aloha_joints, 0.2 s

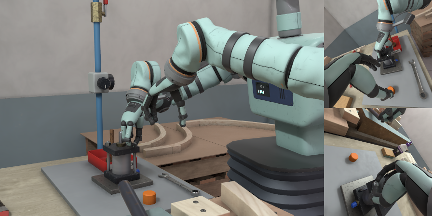R joints 63 32 -43 106 80 -95 52, 503 -5 110, -1 0 -100, 69 72 -1, 4, tips 14 26 90, 17 48 92, 5 36 56. L joints 67 69 -42 116 117 -76 37, 457 131 200, -19 -17 -97, -66 75 0, 60, tips 12 -3 104, 20 -76 105, 5 -75 105. Torso joints 222. Base. Camera 705 865 346, -30 -94 -15, -95 31 0
[1.164, 1.198, -0.729, 2.027, 2.043, -1.319, 0.647, 0.74, 0.012, -0.003, 0.104, 0.020, -0.076, 0.105, 0.005, -0.075, 0.105, 1.095, 0.560, -0.747, 1.844, 1.390, -1.659, 0.902, 0.04, 0.014, 0.026, 0.090, 0.017, 0.048, 0.092, 0.005, 0.036, 0.056, 0.222, 0.000, 0.000, 0.000]

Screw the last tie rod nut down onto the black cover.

[1.164, 1.199, -0.728, 2.028, 2.043, -1.319, 0.648, 0.74, 0.012, -0.003, 0.104, 0.020, -0.076, 0.105, 0.005, -0.076, 0.105, 1.100, 0.557, -0.766, 1.873, 1.340, -1.701, 1.057, 0.00, 0.015, 0.026, 0.090, 0.017, 0.046, 0.092, 0.005, 0.036, 0.058, 0.222, 0.000, 0.000, 0.000]
